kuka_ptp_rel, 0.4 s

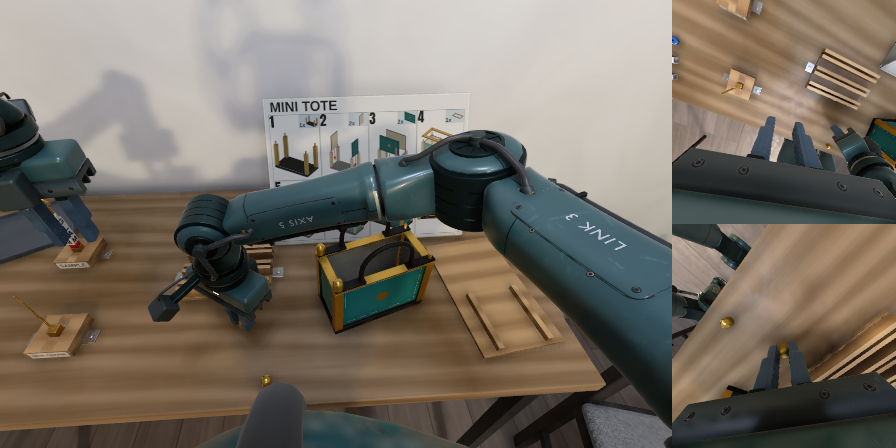R joints 84 -3 -102 81 -94 77 -58, 403 95 51, 0 0 -100, 61 79 0, 14. L joints 99 57 -90 101 -84 96 -131, 460 282 223, 0 0 -100, 8 -100 0, 25. Torso joints 390. Base. Head -9 43. Camera 111 -13 523, 72 -11 -69, -15 -99 0

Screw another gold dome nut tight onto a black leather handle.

R: PTP_REL {A1 8.44, A2 1.08, A3 7.08, A4 3.05, A5 6.91, A6 7.99, A7 -3.54}
R: GRIP(0.0)
L: PTP_REL {A1 -0.45, A2 -0.44, A3 0.44, A4 0.66, A5 0.41, A6 -1.01, A7 1.17}
L: GRIP(0.4)
